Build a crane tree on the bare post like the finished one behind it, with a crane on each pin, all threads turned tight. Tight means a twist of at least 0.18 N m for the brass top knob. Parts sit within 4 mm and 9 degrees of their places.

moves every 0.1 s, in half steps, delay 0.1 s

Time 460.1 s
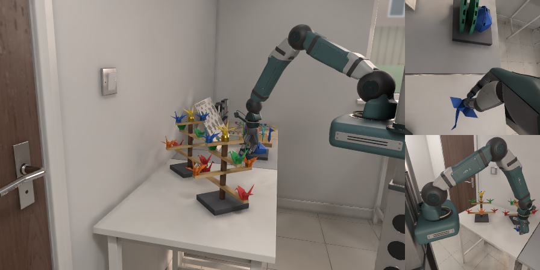C513 R550606601450580466565560546000t515538625i516556626m507544571e594474566

R553434401498468498500
R548436398498466498500
R540434396498462500500
R524432393500456500500
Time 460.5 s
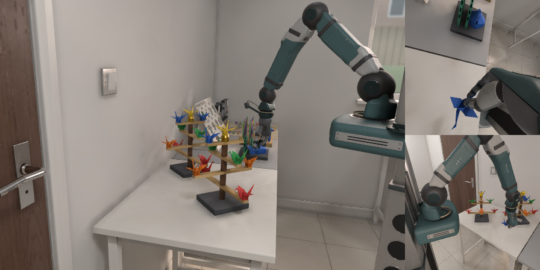C513 R561592580459580456554560559000t515538625i516556626m507544570e602456554

R506432393498448498500
R483430396498444498500
R459430400500440498500
R440430404500438500500
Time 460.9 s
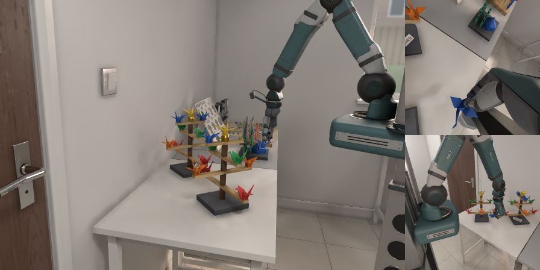C513 R563578558476580445531560574000t515538625i516556626m507544570e610444537

R424434409500440500500
R413438414500442498500
R404440419500444498500
R403448422500448500500
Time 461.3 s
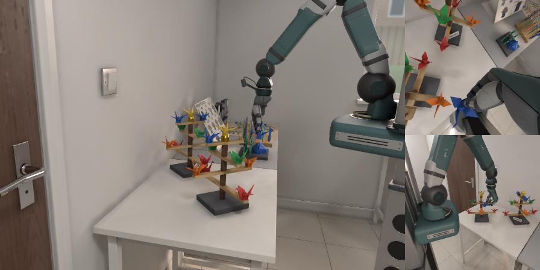C513 R550564539501580440497560580000t515538625i516556626m507544570e612441526

R407458430500454500500
R423476443500464500500
R447496463500478500500
R471508481500488502500
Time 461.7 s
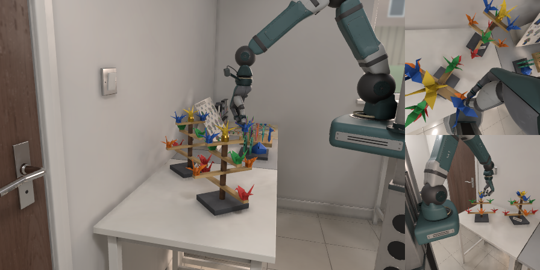C513 R532555524521580444472560575000t515538625i516556626m507544570e604444521

hold
hold
hold
R500506502
